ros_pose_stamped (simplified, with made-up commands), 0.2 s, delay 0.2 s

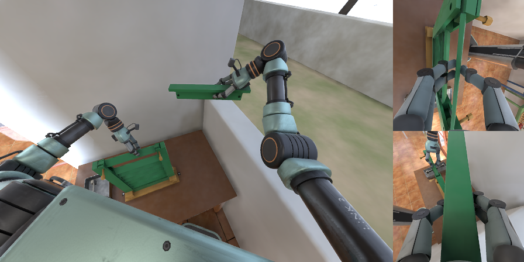R 620 88 649, -15 73 -66, 98 21 1, 14, tips 0 -15 145, 12 16 146, -12 16 146. L 366 409 407, -18 -41 -89, -69 -60 42, 2, tips 0 10 145, 12 -9 147, -12 -10 146. Base. Head 17 50. Camera 129 25 980, 61 19 -77, 29 -96 0
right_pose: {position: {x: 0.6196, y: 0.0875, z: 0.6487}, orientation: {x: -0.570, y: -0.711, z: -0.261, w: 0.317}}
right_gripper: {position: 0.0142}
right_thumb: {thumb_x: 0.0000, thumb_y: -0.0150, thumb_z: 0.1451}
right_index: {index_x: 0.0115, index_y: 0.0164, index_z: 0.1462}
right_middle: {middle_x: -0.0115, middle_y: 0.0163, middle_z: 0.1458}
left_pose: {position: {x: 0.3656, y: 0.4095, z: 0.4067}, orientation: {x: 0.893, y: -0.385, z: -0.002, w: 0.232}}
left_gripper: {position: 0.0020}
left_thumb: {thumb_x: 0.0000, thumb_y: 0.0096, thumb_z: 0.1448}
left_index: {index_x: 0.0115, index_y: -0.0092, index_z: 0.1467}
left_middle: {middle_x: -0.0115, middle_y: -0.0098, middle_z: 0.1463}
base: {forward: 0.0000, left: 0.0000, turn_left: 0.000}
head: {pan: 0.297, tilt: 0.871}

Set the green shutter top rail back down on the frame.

right_pose: {position: {x: 0.6194, y: 0.0873, z: 0.6493}, orientation: {x: -0.570, y: -0.711, z: -0.262, w: 0.317}}
right_gripper: {position: 0.0000}
right_thumb: {thumb_x: 0.0000, thumb_y: 0.0048, thumb_z: 0.1353}
right_index: {index_x: 0.0115, index_y: -0.0010, index_z: 0.1388}
right_middle: {middle_x: -0.0115, middle_y: 0.0012, middle_z: 0.1400}
left_pose: {position: {x: 0.3644, y: 0.4091, z: 0.3611}, orientation: {x: 0.894, y: -0.384, z: -0.002, w: 0.231}}
left_gripper: {position: 0.0000}
left_thumb: {thumb_x: 0.0000, thumb_y: -0.0105, thumb_z: 0.1334}
left_index: {index_x: 0.0115, index_y: 0.0088, index_z: 0.1386}
left_middle: {middle_x: -0.0115, middle_y: 0.0066, middle_z: 0.1387}
base: {forward: -0.0001, left: 0.0001, turn_left: 0.000}
